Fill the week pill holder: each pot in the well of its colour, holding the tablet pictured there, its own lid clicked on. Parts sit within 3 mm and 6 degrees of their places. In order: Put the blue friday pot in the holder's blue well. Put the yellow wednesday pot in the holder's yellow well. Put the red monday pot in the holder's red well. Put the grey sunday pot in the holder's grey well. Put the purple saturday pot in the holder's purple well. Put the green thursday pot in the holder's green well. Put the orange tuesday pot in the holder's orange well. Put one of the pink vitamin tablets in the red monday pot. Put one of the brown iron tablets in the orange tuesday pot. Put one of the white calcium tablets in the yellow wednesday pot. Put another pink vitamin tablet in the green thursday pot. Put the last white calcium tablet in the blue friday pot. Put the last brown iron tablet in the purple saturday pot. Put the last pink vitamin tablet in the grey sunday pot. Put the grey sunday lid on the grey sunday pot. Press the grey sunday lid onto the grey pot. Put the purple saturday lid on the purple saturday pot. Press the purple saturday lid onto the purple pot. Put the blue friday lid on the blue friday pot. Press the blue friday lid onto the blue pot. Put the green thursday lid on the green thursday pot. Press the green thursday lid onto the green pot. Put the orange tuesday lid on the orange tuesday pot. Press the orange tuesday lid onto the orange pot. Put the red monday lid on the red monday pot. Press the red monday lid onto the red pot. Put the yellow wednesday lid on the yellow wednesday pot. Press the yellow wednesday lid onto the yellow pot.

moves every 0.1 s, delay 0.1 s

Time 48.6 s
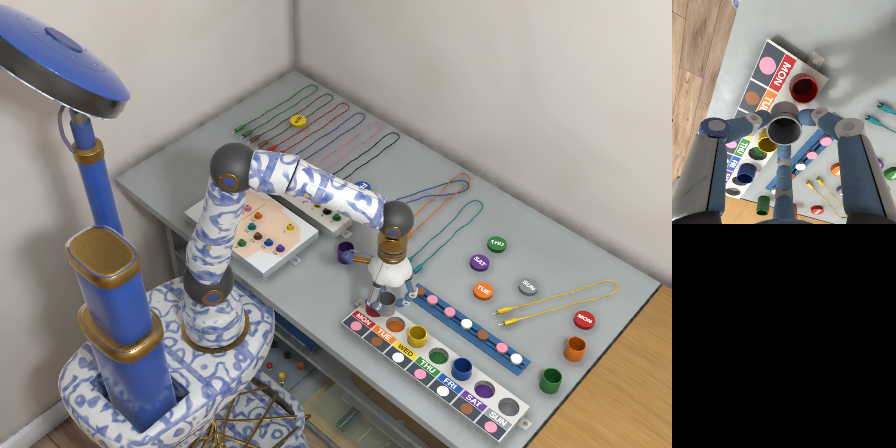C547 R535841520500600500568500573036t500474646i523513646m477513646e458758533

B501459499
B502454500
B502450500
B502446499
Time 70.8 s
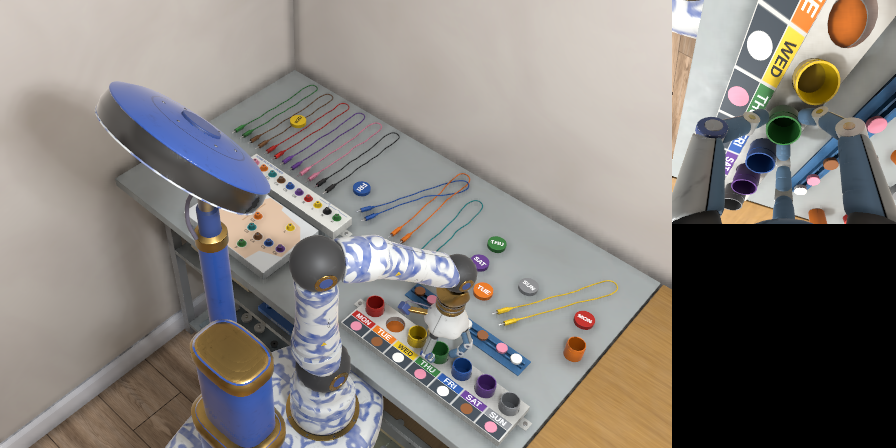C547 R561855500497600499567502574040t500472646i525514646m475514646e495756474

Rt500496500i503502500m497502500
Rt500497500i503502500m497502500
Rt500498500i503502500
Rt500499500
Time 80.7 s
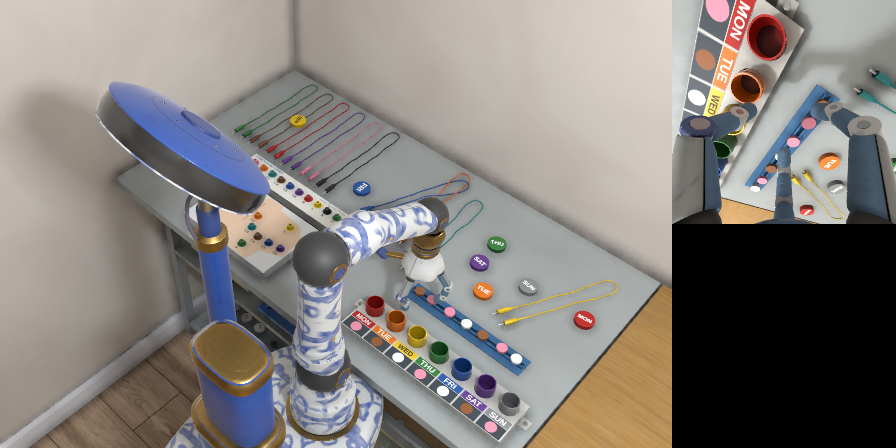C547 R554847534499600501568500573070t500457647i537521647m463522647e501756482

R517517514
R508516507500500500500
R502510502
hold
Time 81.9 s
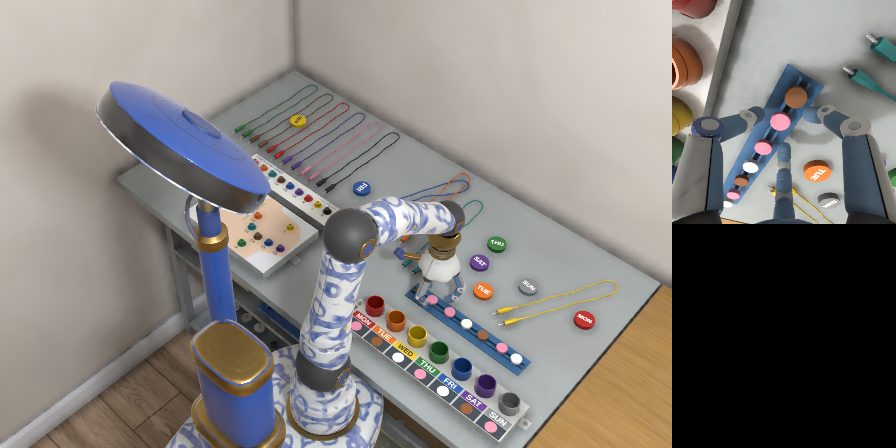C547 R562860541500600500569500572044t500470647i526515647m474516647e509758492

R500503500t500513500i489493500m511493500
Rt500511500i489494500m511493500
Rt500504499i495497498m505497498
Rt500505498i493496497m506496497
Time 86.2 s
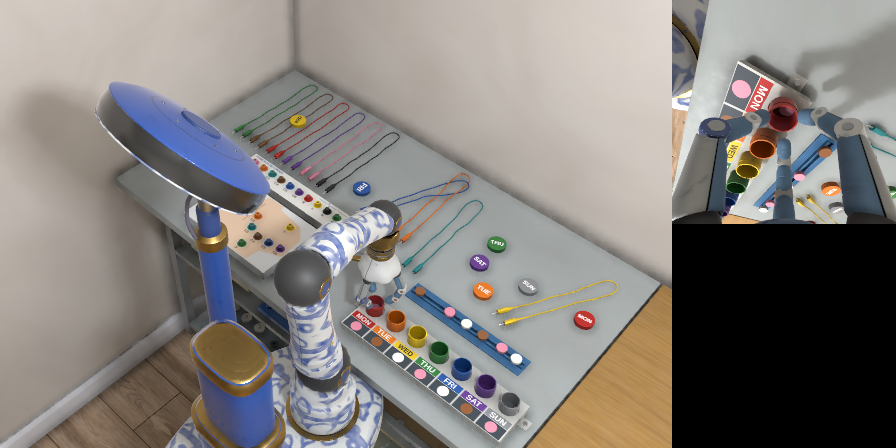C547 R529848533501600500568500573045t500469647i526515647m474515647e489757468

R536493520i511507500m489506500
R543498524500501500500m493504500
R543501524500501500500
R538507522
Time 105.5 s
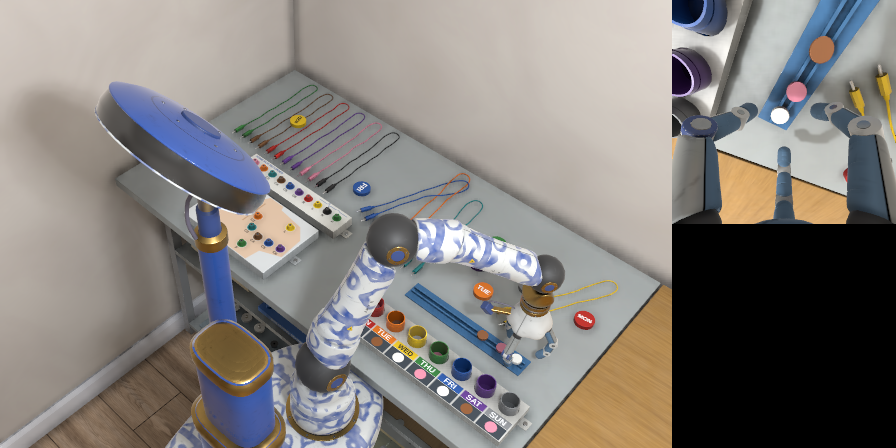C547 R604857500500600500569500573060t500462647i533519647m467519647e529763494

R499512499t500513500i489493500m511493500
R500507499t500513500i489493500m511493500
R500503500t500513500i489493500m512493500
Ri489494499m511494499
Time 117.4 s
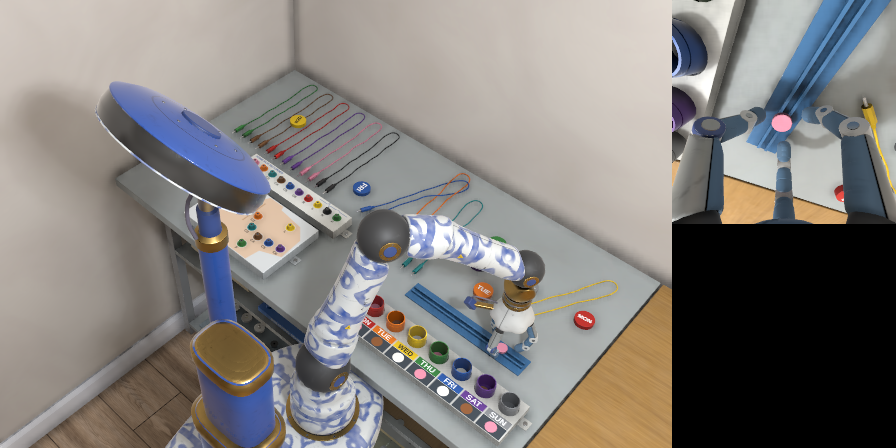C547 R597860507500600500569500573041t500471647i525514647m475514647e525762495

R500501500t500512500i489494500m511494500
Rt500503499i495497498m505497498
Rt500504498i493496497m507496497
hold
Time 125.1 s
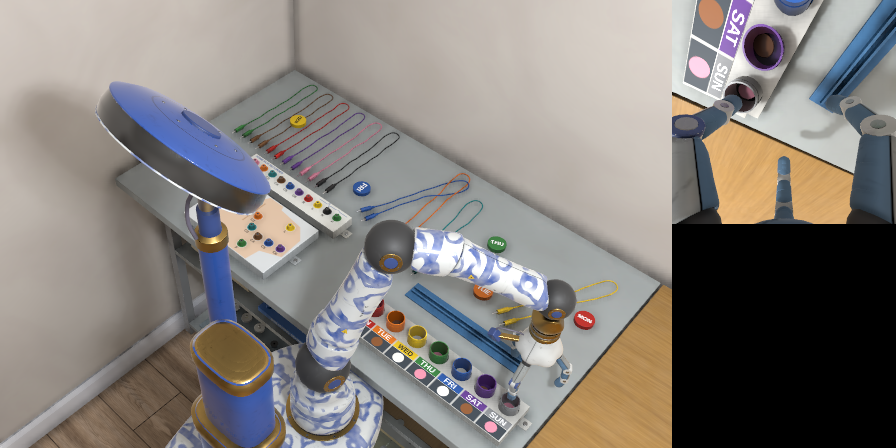C547 R604849480500600499567500574105t500439647i552530646m447530647e527762489

R477500519
R472499523
R474501522
R483509514
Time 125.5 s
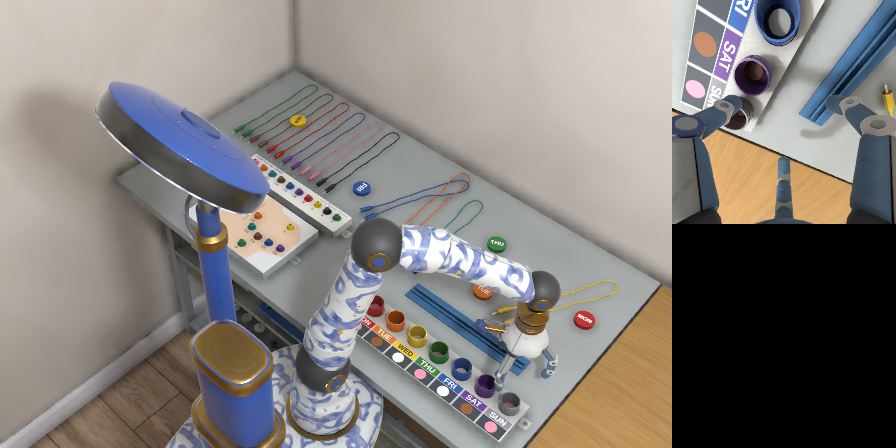C547 R596849487500600499568500574105t500439647i552530647m447530647e518759487

R494516505501500501500
R500520500
R500519500
R500514500
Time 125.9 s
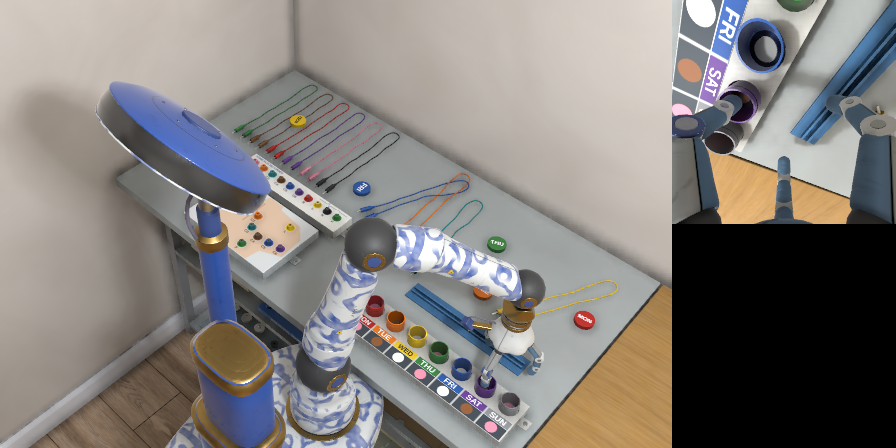C547 R593856490500600500568500574105t500439647i552530647m447530647e520759488

R501508500
R501504500
R502501502
R503501502
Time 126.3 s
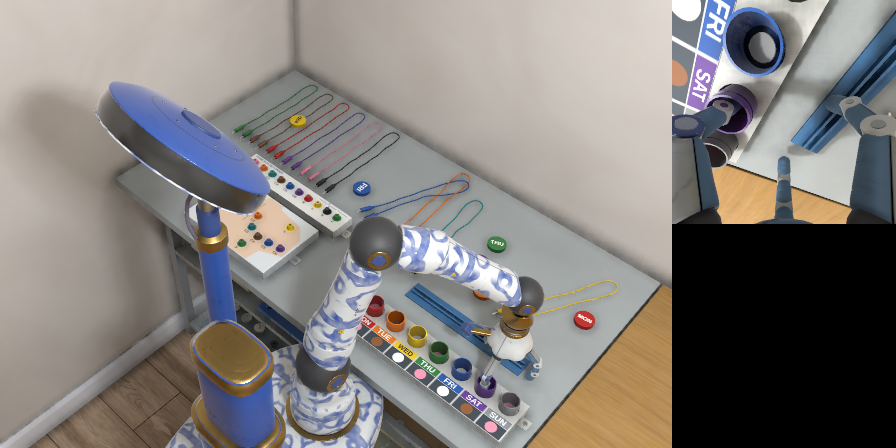C547 R593859490499600500568500574105t500439647i552530647m447530647e521760489

R503500502
R502498501
R501494501t500501500
R500486500
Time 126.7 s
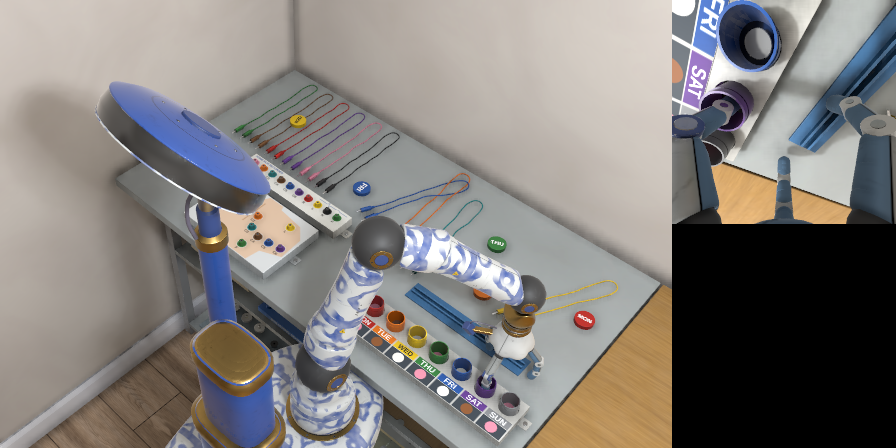C547 R594858491499600500567500574105t500439647i552530647m447530647e521760489

R500480500
R499479499
R499483499
R499491499
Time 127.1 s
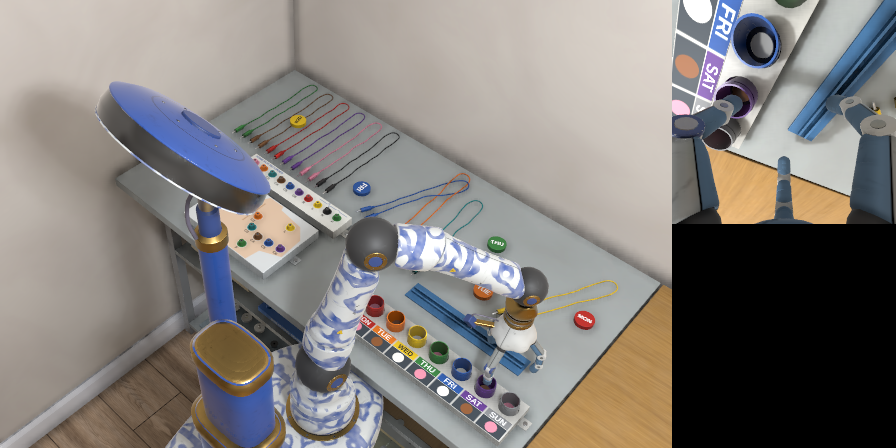C547 R594851490500600500568500574105t500440647i552530647m447530647e518759487

hold
R500499500
hold
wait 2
R491500508
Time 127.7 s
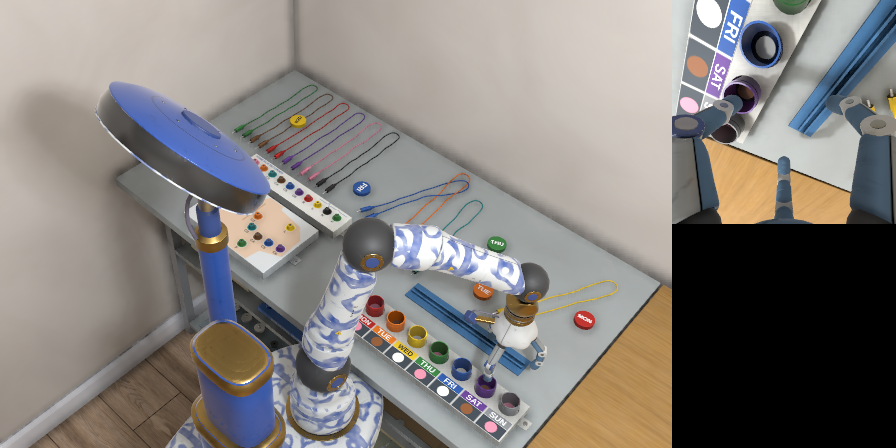C547 R594849490500600500568500574105t500440647i552530647m447530647e518758487

R481500516499500499500
R472499522
R469499527
R468500528
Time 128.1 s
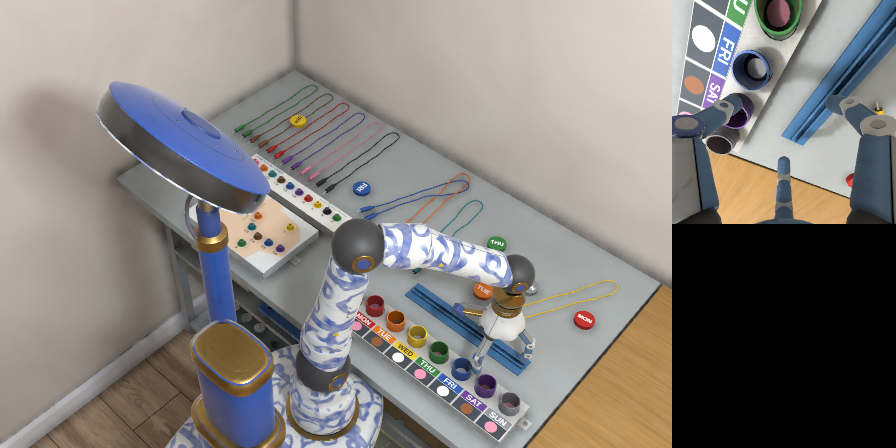C547 R585849498501600499568500574105t500440647i552530647m447530647e509757483

R468500527
R471500524
R476501520
R486508512
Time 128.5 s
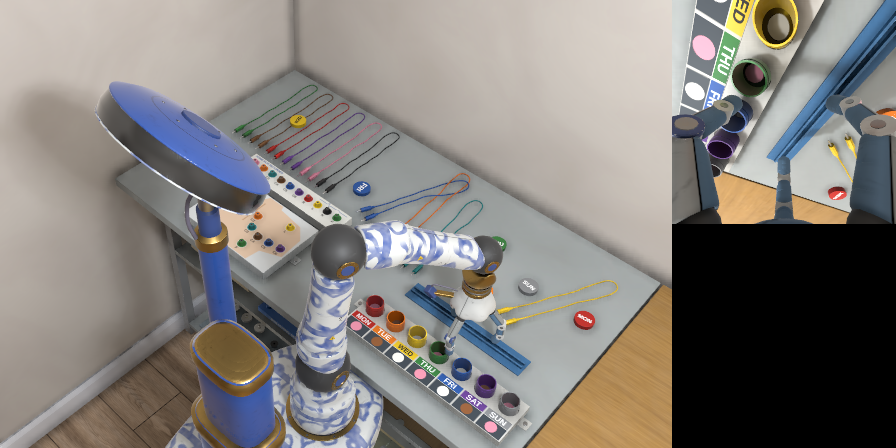C547 R573849509501600499568500574105t500440647i552530647m447530647e502756479

R496516504
R500520500
R500519499
R500514499
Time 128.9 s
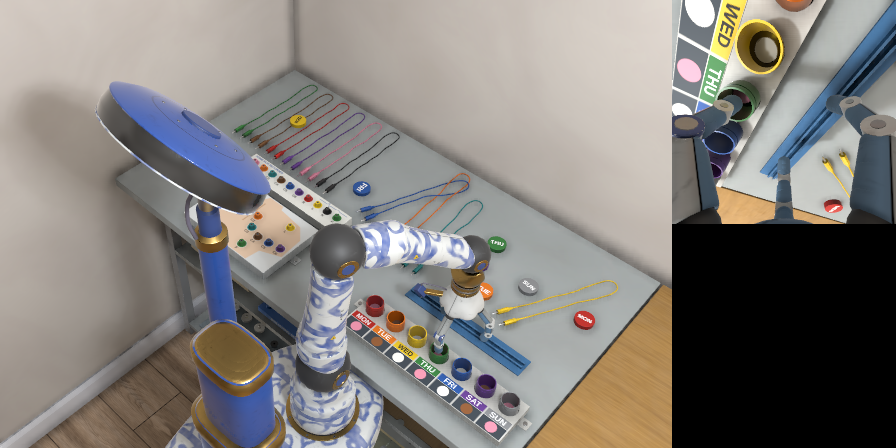C547 R570856511500600500568500574105t500440647i552530647m447530647e505756482

R500508500
R501504500
hold
R502500501
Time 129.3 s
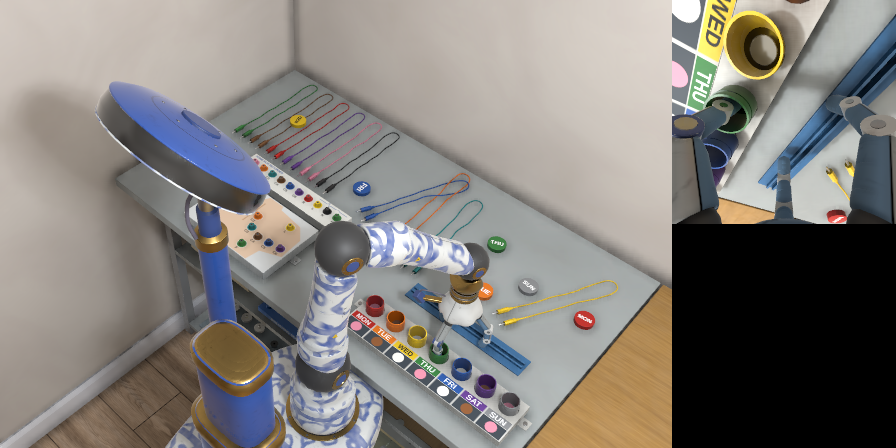C547 R571859511500600500568500574105t500439646i552530647m447530647e506756483

R502500501
R502497500
R501493500
R500486500
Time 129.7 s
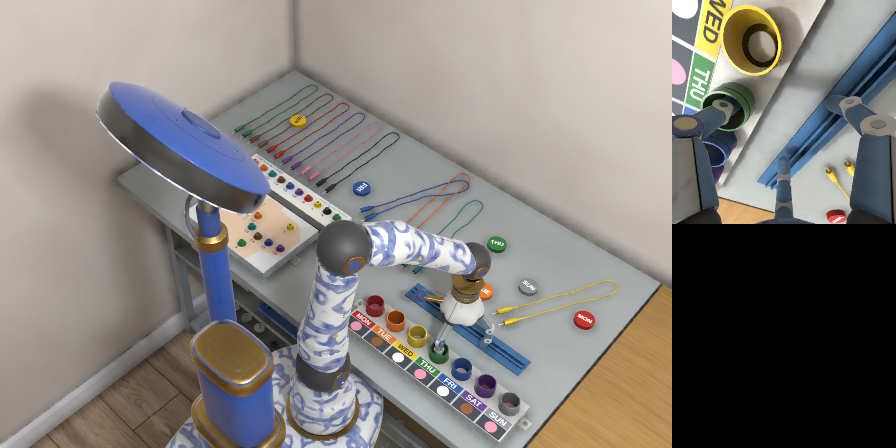C547 R571858511500600500568500574105t500439647i552530647m447530647e506756483

R500481500
R499480500
R498483500
R499490500
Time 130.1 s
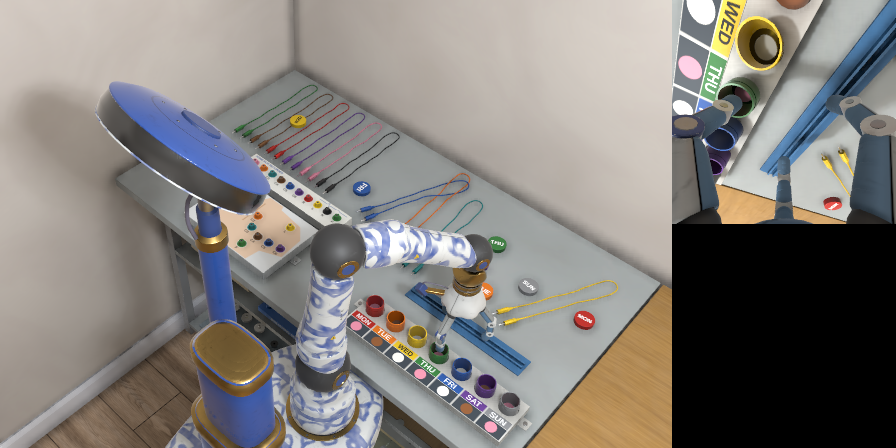C547 R571851511500600500568500574105t500440647i552530647m447530647e502756480

hold
hold
hold
hold
R490500510
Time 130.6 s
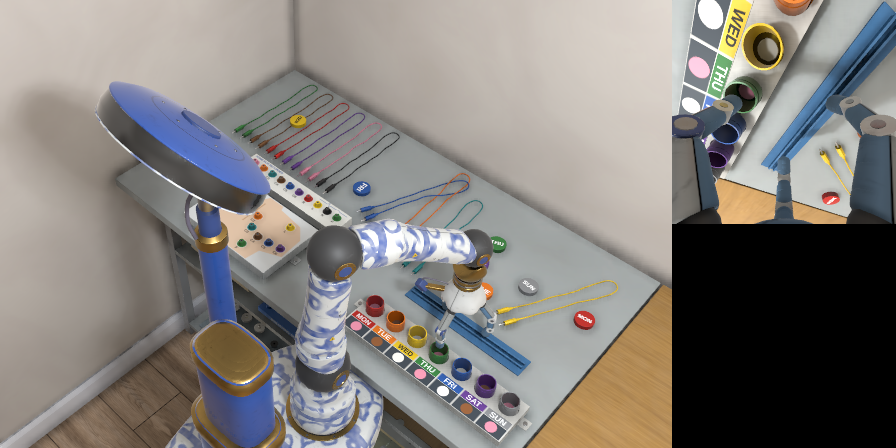C547 R571849511500600500568500574105t500440647i552530647m447530647e502756479

R479500520
R474500524
R476501523
R485508515
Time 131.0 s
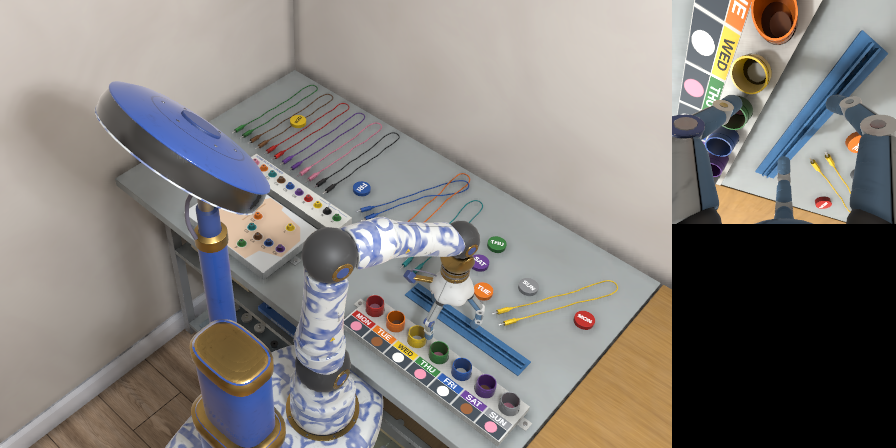C547 R563849519501600500568500574105t500440647i552530647m447530647e499756478

R494516505
R500521500
R500519499
R500513500
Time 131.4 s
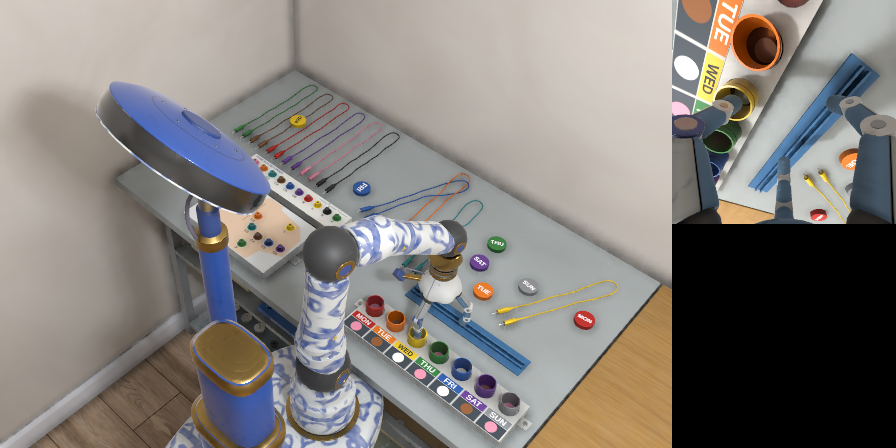C547 R560856522500600500568500574105t500440647i552530647m447530647e501756480

R500508500
R500504500
R499501499
hold
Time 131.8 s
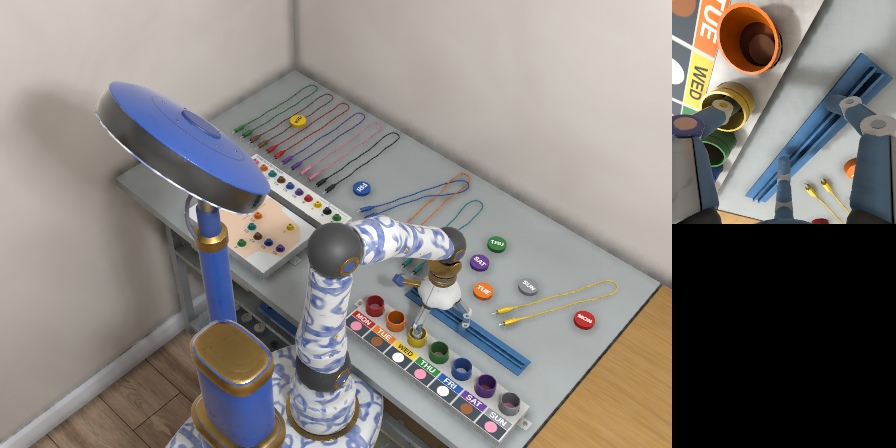C547 R560859522500600500568500574105t500439646i552530647m447530647e502756481

hold
R500498499
R500494499
R500486499
R500480500
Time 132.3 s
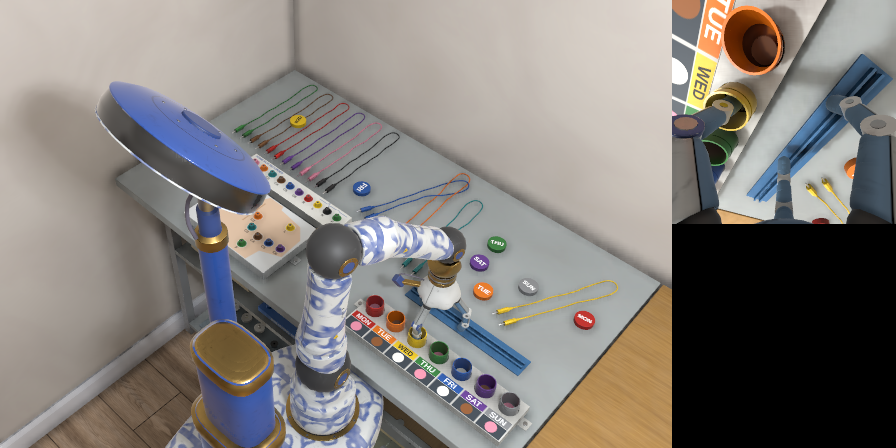C547 R560857521500600500568500574105t500440647i552530647m447530647e501756480

R500480501
R501483501
R501490501500501501500
R500497500
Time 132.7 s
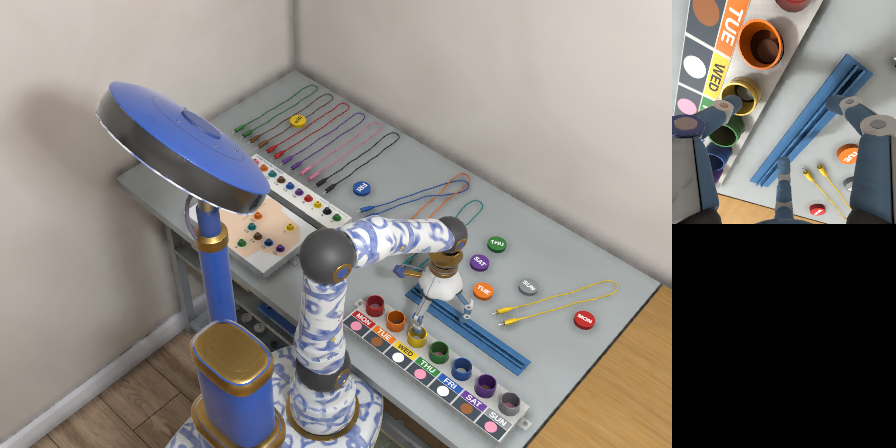C547 R560849522500600500568500574105t500440647i552530647m447530647e499756478

hold
hold
hold
R494498505
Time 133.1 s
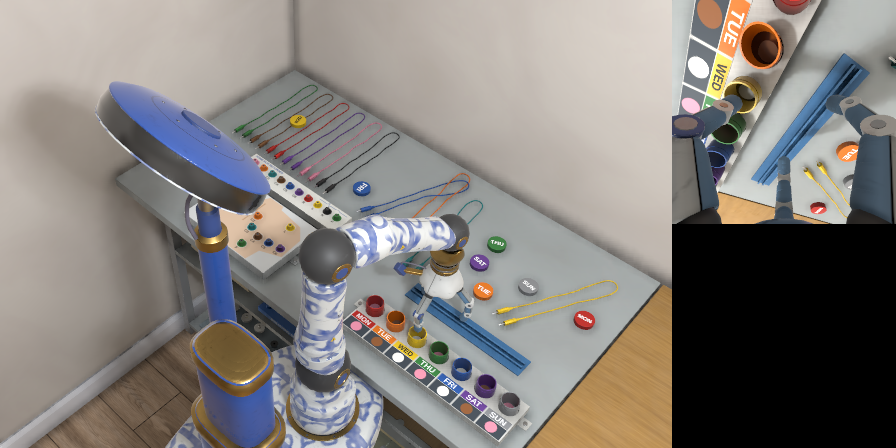C547 R560849522500600500568500573105t500440647i552530647m447530647e499756478

R487496511
R480497517500499499500
R477501521
R480502518
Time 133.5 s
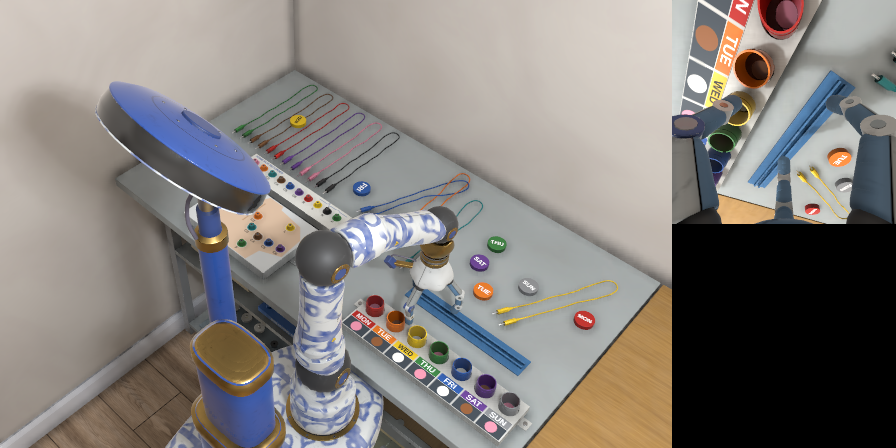C547 R553848528501600500568500574105t500440647i552530647m447530647e497756477

R485502513
R492501507
hold
hold
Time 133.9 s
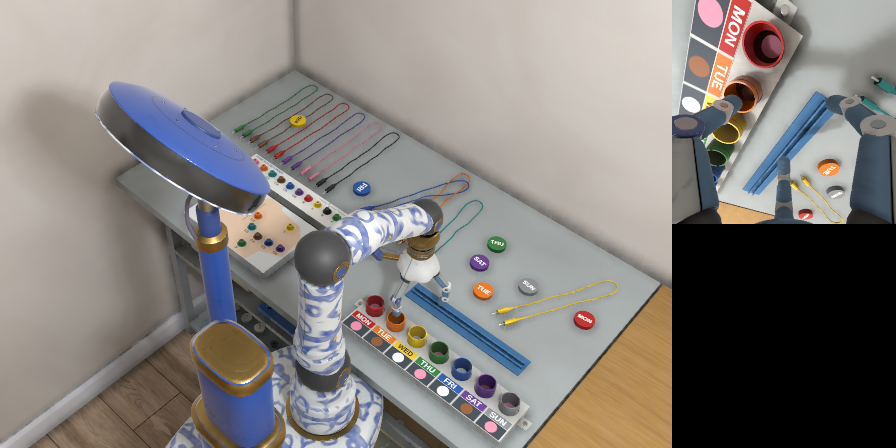C547 R549849532500600500568500574105t500440647i552530647m447530647e497756477

hold
hold
R501509500
R502518501
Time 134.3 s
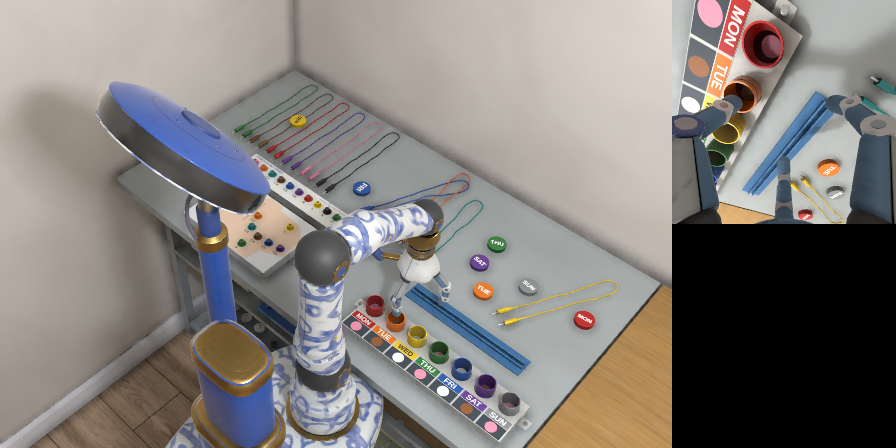C547 R549850532500600500568500574105t500440647i552530647m447530647e497756477

R502521501
R501519500
R500514500500500500500
R500508500
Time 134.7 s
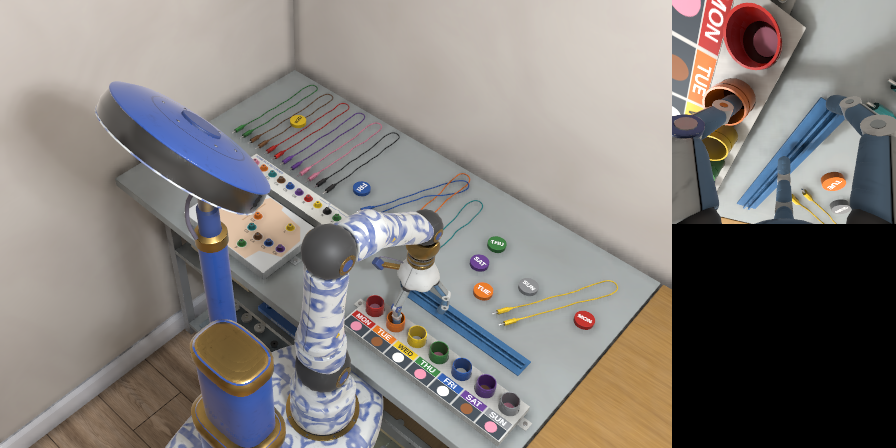C547 R549858532500600500568500574105t500440647i552530647m447530647e500756481

R499503499
R498502498
R497501498
R497501498
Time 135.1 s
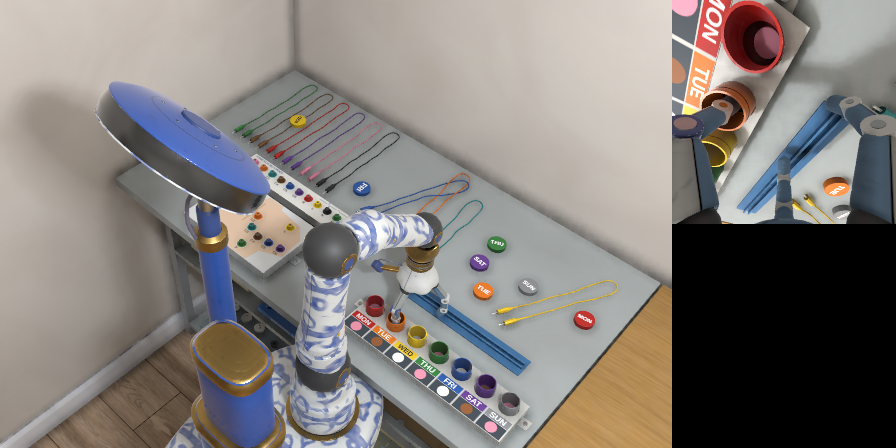C547 R549859532500600499568501574105t500439646i552530647m447530647e500756481

R498498499
R499494499
R500486500
R501480500500500500500
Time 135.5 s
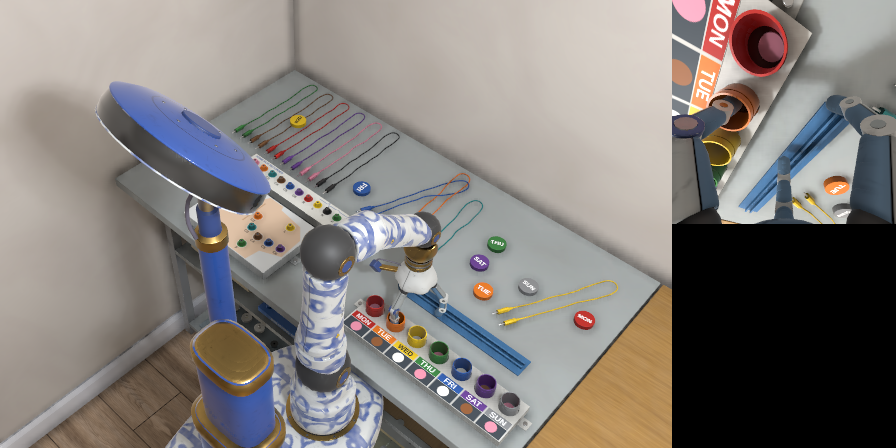C547 R548856532500600500568500574105t500440647i552530647m447530647e499756479

R501480501
R502484501
R501490501
hold
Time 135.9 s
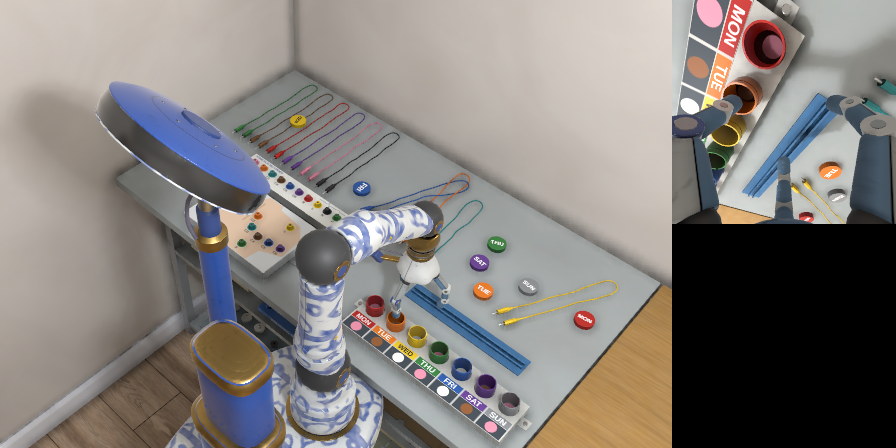C547 R549849532500600500568500574105t500440647i552530647m447530647e497756477

hold
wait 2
R490499511
R479499523
R473499528
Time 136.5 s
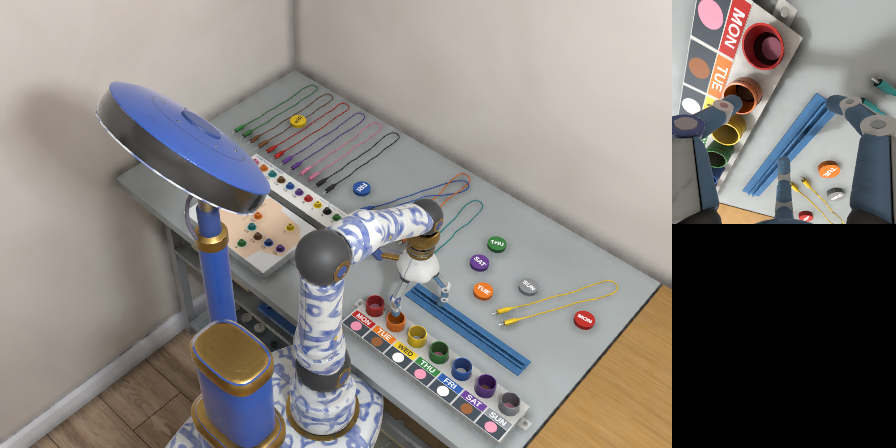C547 R546849535500600500568500574105t500440647i552530647m447530647e497756478

R475501526
R485508516
R495516506
R499520500
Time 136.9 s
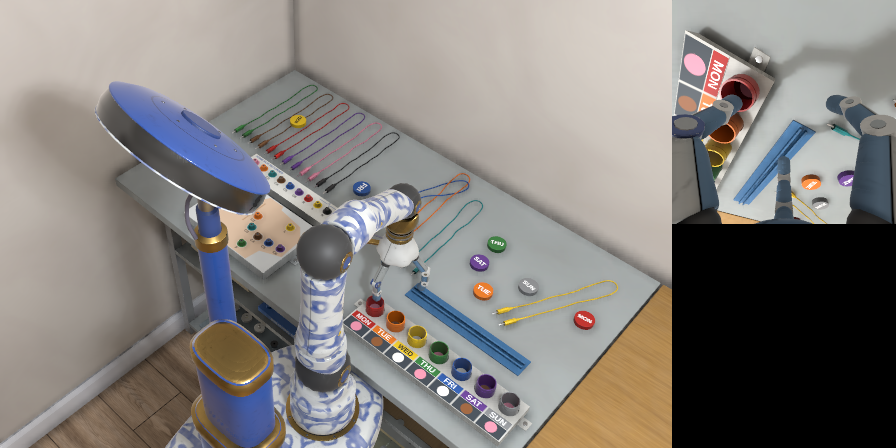C547 R538851544500600499568501574105t500440647i552530647m447530647e499756481

R500520500
R500514500
R500508499
R500503498
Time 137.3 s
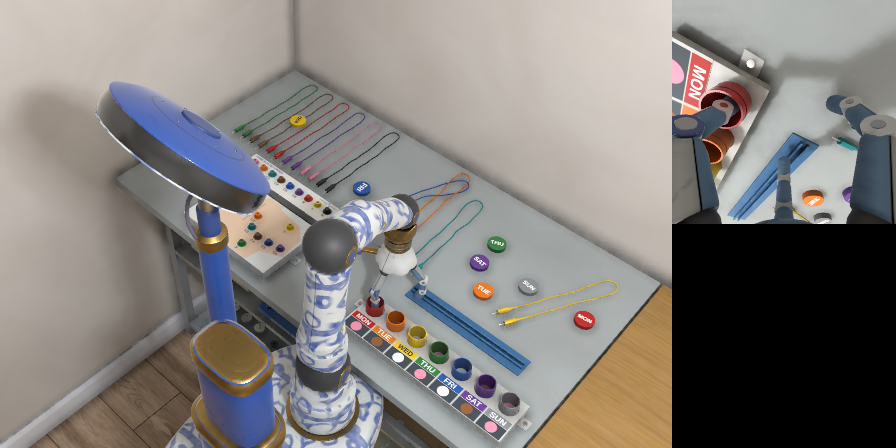C547 R538859544500600500568501574105t500440647i552530647m447530647e500756484

R500501498
R500500497
R500500496
R500497497
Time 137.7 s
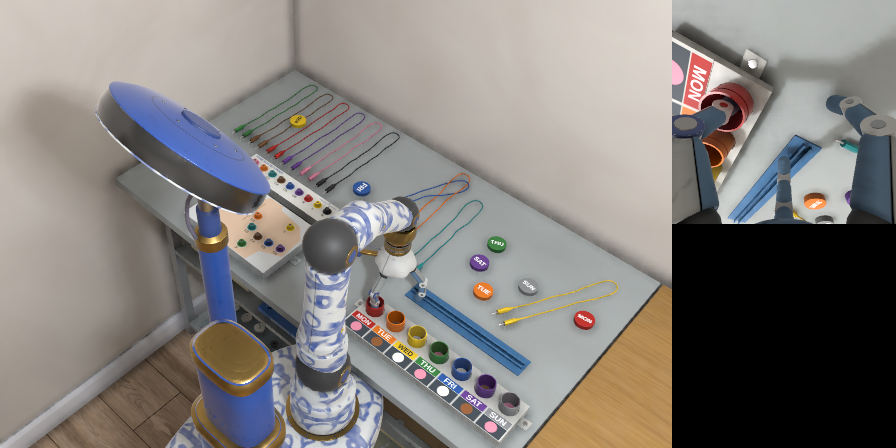C547 R537859543499600500568501574105t500439646i552530647m447530647e500756483

R500493499
R500486500
R500480501
R500480502
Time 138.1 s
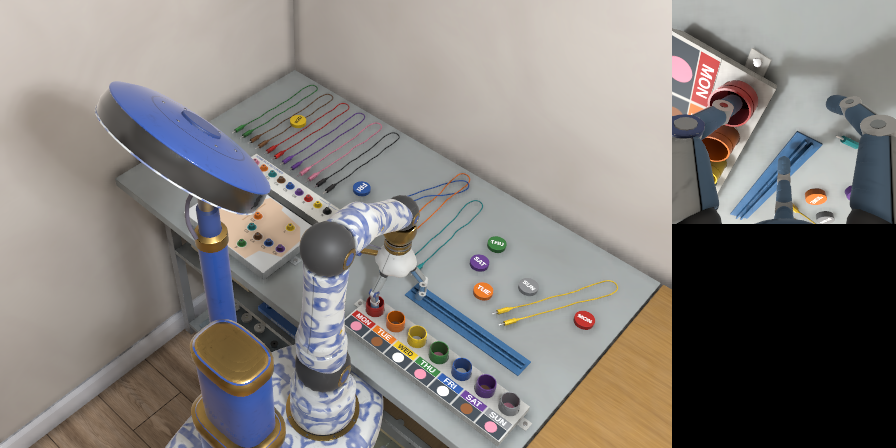C547 R537855542500600500568500574105t500440647i552530647m447530647e498756481

R500483502
R500490501
hold
hold
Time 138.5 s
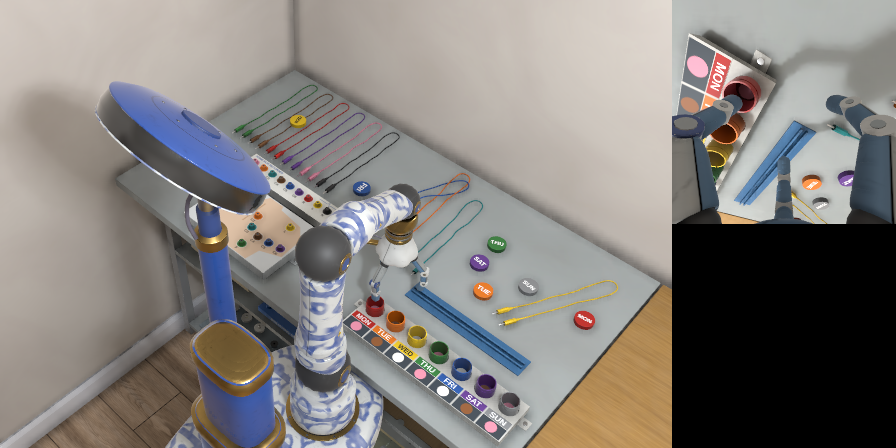C547 R537849543500600500568500574105t500440647i552530647m447530647e497756479

hold
hold
R509495501t500505500i496497500m504498500
R520491503
R534492504i496497500m504498500
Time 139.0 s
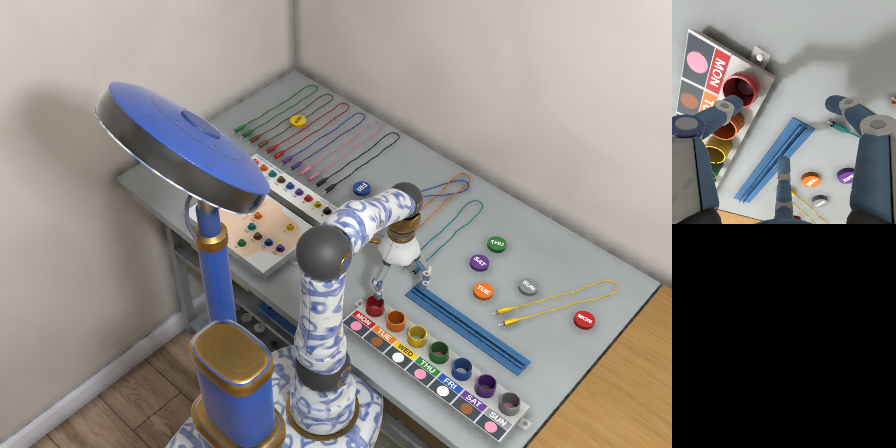C547 R541847543500600500568500574098t500443647i550528646m450529647e499756481

R546496506t500502500i495498500m504497500
R552499506m504498500
R553500506t500502500m503498500
R552500506501500499500t500503500i499499500
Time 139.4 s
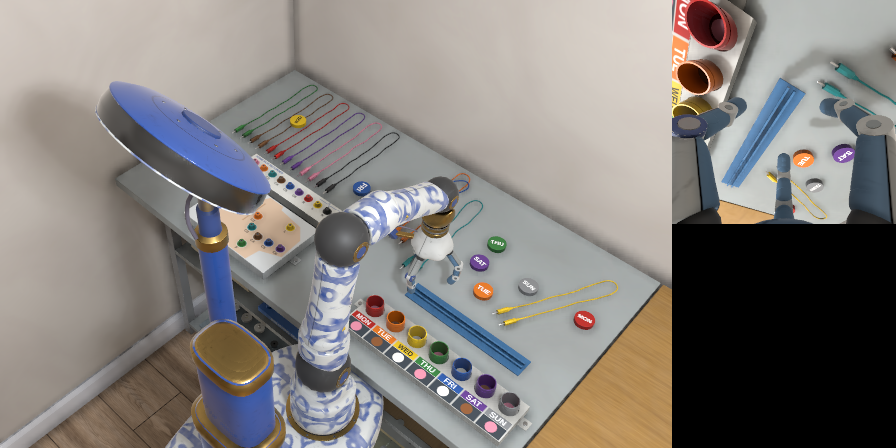C547 R562846545499600499568501574091t500445647i545527646m454527647e508757491

R554500506t500501500i497498500m503498500
R554500506t500503500i494496500m507496500
R553500506t500501500i499499500m501499500e529514527
R553500506i502501500m498501500
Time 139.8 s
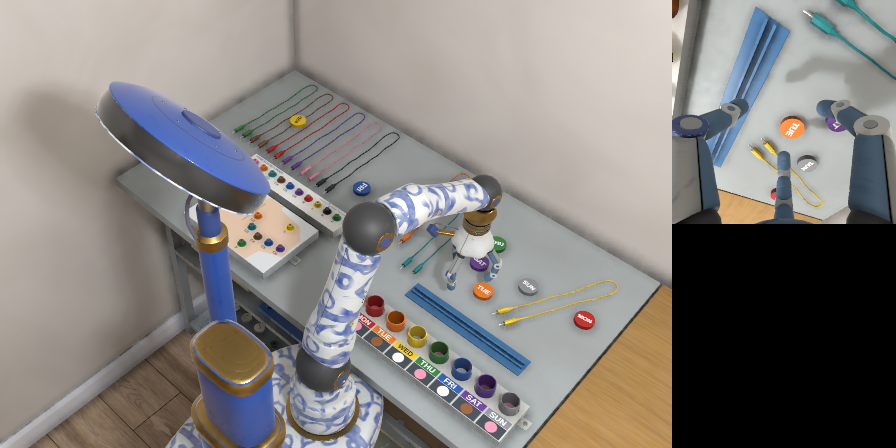C547 R585846547499600500568501574082t500448647i541524647m458524647e521762502

R553501507
R554502506
R553504506
R546511505
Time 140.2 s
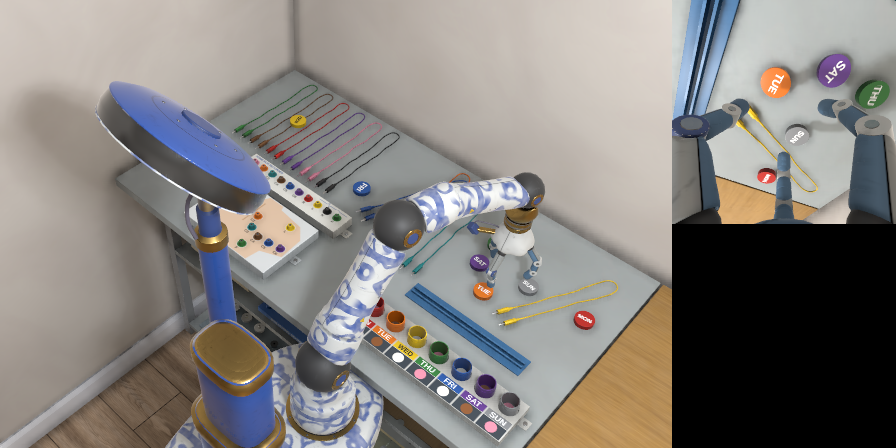C547 R604846549499600500567501574087t500448647i544526646m455526647e533769509

R536519504
R522521503
R510519502
R502511501
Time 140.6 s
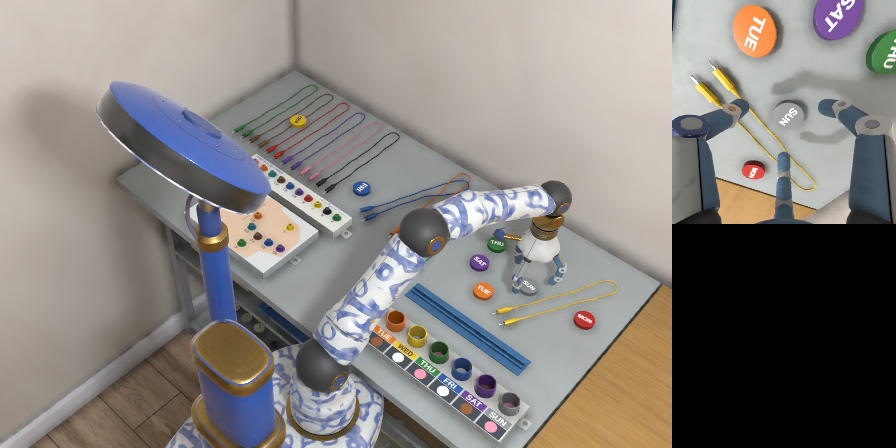C547 R618855551500600500567500574087t500448647i544526646m455526647e546780514

hold
hold
hold
hold
R503509502t500506500i495497500m505497500
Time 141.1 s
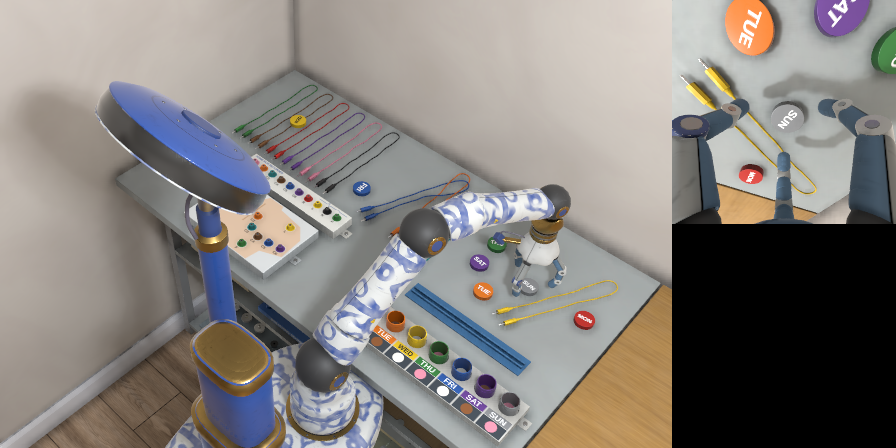C547 R618856551500600500567500574087t500448647i544526646m455526647e546780514

R505518504t500511500i490494500m510495500
R504519503t500512500i490494500m510494500
R501513501t500502500i497498500m503498500
R500507500t500505499i494496499m506496499
